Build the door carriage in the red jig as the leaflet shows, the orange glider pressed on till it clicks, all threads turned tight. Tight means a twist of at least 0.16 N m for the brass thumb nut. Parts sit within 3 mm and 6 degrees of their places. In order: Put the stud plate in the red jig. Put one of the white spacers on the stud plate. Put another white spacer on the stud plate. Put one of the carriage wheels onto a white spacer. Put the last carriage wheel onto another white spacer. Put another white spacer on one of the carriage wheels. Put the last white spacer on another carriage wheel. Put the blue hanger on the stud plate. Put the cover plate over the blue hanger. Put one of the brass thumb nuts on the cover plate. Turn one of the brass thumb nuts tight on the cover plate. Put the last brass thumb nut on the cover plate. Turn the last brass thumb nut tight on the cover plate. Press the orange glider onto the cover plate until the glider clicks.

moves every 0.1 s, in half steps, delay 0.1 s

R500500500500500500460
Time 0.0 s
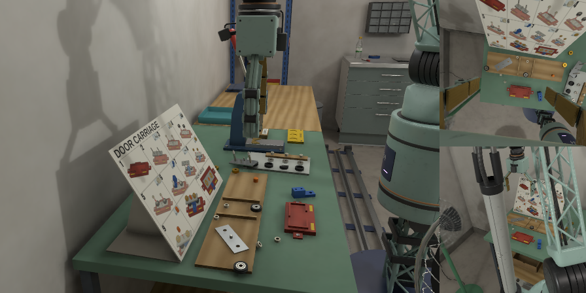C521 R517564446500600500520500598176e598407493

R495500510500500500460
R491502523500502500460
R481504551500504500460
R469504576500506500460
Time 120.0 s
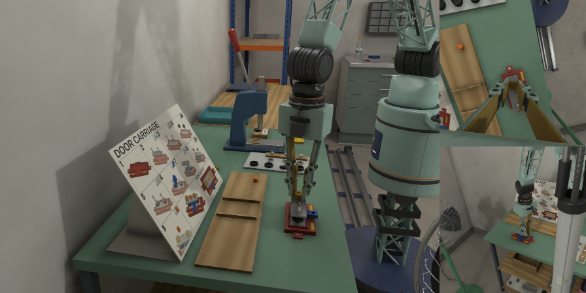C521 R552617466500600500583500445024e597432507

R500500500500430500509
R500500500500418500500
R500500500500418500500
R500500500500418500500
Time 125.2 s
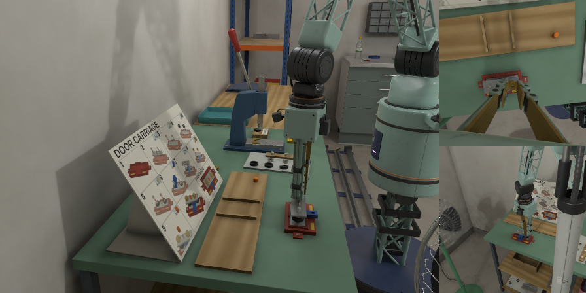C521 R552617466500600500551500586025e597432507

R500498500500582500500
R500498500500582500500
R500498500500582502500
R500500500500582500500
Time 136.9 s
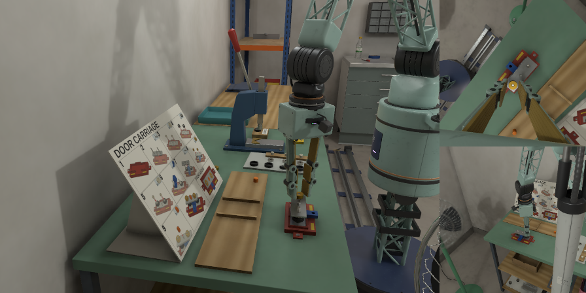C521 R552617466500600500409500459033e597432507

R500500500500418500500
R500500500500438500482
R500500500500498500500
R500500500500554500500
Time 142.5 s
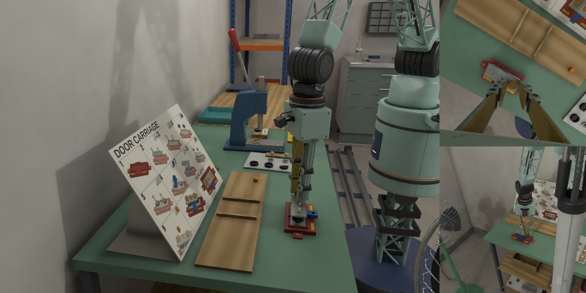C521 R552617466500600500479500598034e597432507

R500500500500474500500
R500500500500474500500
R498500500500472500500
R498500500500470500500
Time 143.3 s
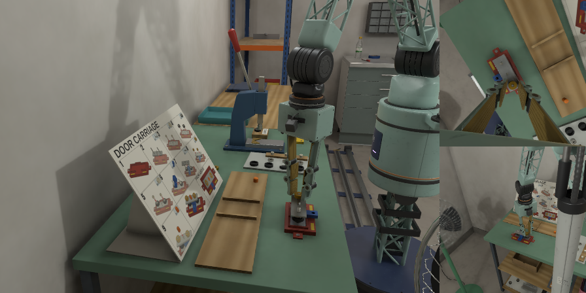C521 R551617466500600500427500569034e597432507

R502498500500418500500
R500500500502418500500
R500500500500418500500
R500500500500418500500
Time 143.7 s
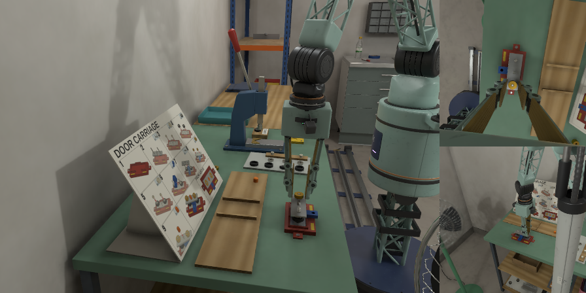C521 R552617466500600500401500514034e597432507

R500500500500418500500
R500500500500418500500
R500500500500418500500
R500498500500418500500
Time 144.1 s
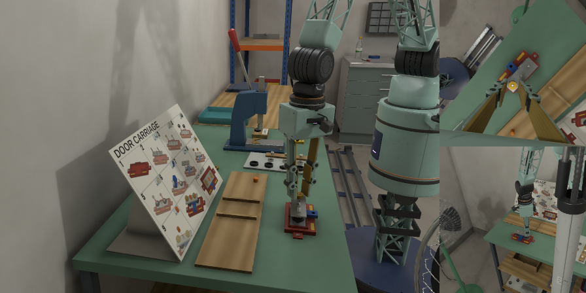C521 R552617466500600500411500455034e597432507

R500500500500418500500
R500500500500418500500
R500500500500418500500
R500500500500418500500
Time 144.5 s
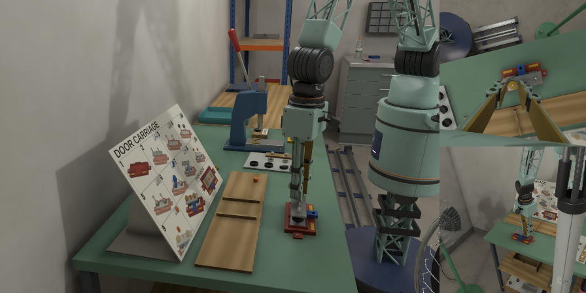C521 R552617466500600500453500412034e597432507

R500500500500418500500
R500500500500442500467
R500500500500486500500
R500500500500518500500
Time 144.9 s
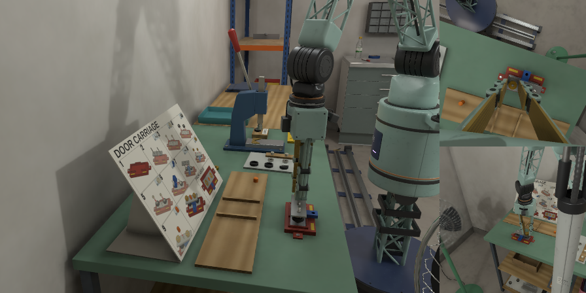C521 R552617466500600500499500400031e597432507

R500500500500528500500
R500500500500528500500
R500500500500528500500
R500500500500530500500
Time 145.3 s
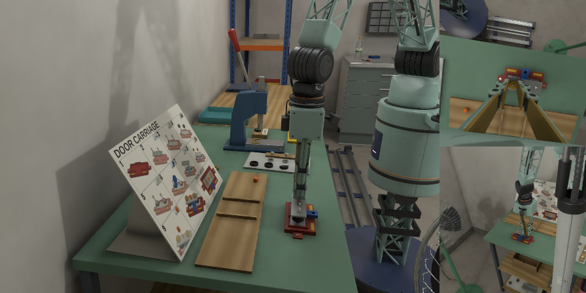C521 R552617466500600500480500402024e597432507

R500500500500528500500
R500500500500530500500
R500500500500548500500
R500500500500568500500
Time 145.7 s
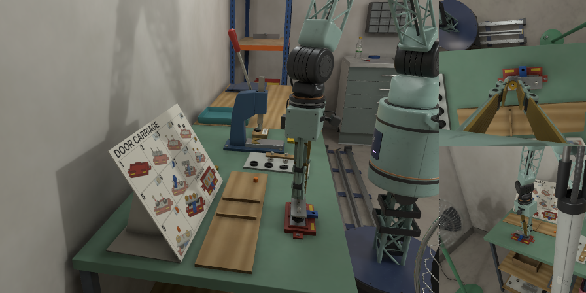C521 R552617466500600500457500409024e597432507

R500500500500580500500
R500500500500582500500
R500500500500582500500
R500500500500576500500
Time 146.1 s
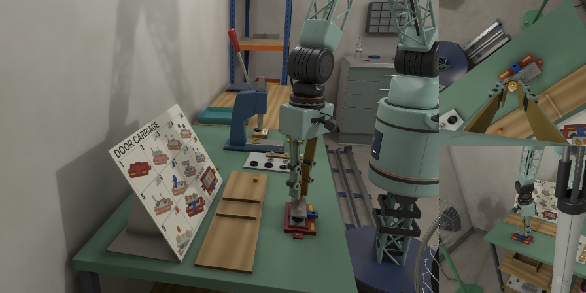C521 R552617466500600500415500448024e597432507

R500500500500558500500
R500500500500538500500
R500500500500528500500
R500500500500528500500
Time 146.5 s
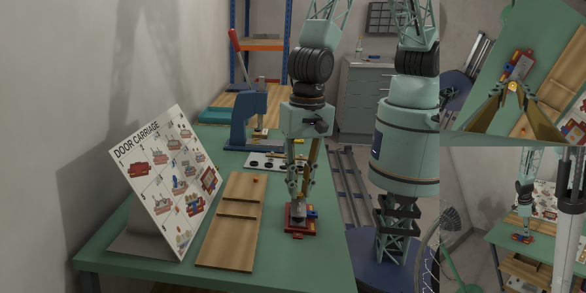C521 R552617466500600500401500484024e597432507

R500500500500528500500
R500500500500528500500
R500500500500528500500
R500500500500526500500
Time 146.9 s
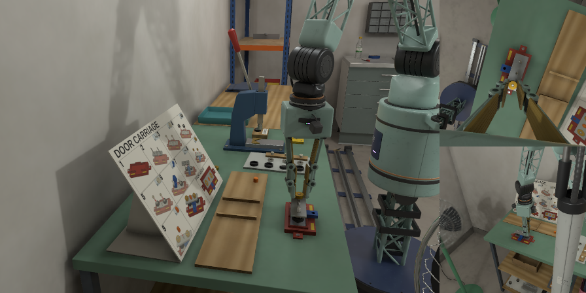C521 R552617466500600500400500505024e597432507

R500500500500538500500
R500500500500560500500
R500500500500578500500
R500500500500582500500
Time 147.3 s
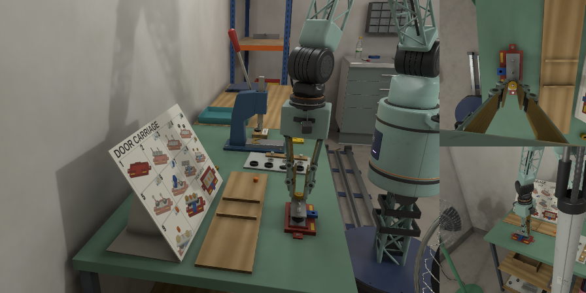C521 R552617466500600500408500540024e597432507

R500500500500582500500
R500500500500582500500
R500500500500582500500
R500500500500582500500
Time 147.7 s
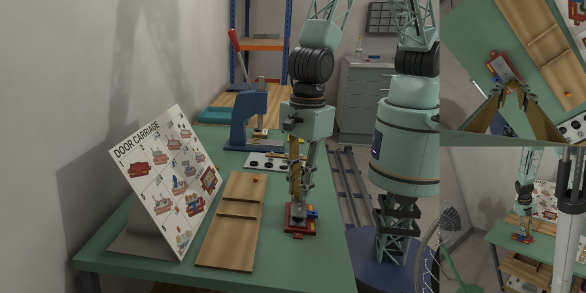C521 R552617466500600500448500585024e597432507

R500500500500580500500
R500500500500564500500
R500500500500544500500
R500500500500530500500
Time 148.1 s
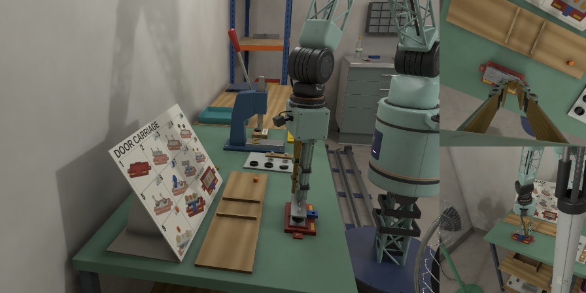C521 R552617466500600500497500600024e597432507

R500500500500528500500
R500500500500528500500
R500500500500528500500
R500500500500490500500
